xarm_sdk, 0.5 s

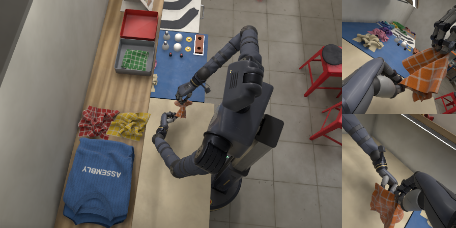R 335 -151 237, -5 25 -97, 71 69 14, 0, tips 16 48 121, 21 59 126, 4 57 126, -12 59 121, -27 53 109. L 358 -105 110, -52 -77 -38, -82 57 0, 0, tips 13 -37 126, 19 -50 125, 5 -48 126, -13 -47 122, -27 -49 109. Base. Camera 97 559 1784, 16 -36 -92, -90 -44 1
right.set_servo_cartesian([335.3, -150.7, 236.8, 171.7, -11.9, 136.0])
right.set_gripper_position(0)
right.move_thumb(15.6, 48.4, 121.4)
right.move_index(21.4, 59.3, 126.3)
right.move_middle(3.8, 56.5, 125.5)
right.move_ring(-12.0, 58.9, 120.8)
right.move_little(-27.2, 52.9, 109.5)
left.set_servo_cartesian([358.4, -105.2, 110.2, -179.5, -68.0, -124.9])
left.set_gripper_position(0)
left.move_thumb(13.4, -37.2, 125.5)
left.move_index(19.0, -49.5, 125.2)
left.move_middle(4.5, -48.5, 125.7)
left.move_ring(-12.7, -46.8, 121.8)
left.move_little(-27.2, -49.3, 109.2)
base.move(0.0, 0.0, 0.0)

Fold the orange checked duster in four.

right.set_servo_cartesian([334.5, -151.3, 236.9, 171.7, -12.0, 132.1])
right.move_thumb(16.5, 55.8, 118.2)
right.move_index(20.5, 47.8, 122.0)
right.move_middle(4.4, 53.0, 123.0)
right.move_ring(-12.0, 59.5, 120.9)
left.set_servo_cartesian([369.3, -71.6, 144.1, -174.7, -62.8, -125.5])
left.move_thumb(17.7, -64.2, 114.9)
left.move_index(19.5, -35.0, 119.2)
left.move_middle(4.9, -42.6, 122.5)
left.move_ring(-12.7, -47.4, 121.8)
left.move_little(-27.1, -49.5, 109.2)
base.move(0.2, 0.0, 0.0)
